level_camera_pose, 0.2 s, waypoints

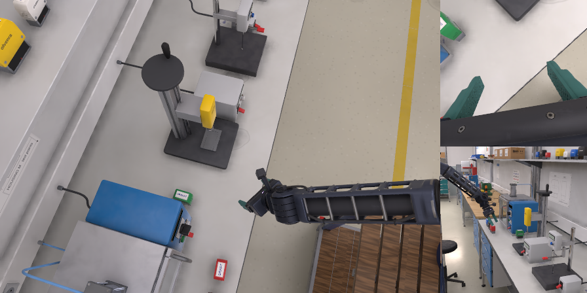R 83 1062 248, -33 87 35, 74 1 67, 93. Camera 1241, -2 93 36, 100 2 0
R521766312467587535574501567093

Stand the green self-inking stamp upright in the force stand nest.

R508773311455583533562502579084
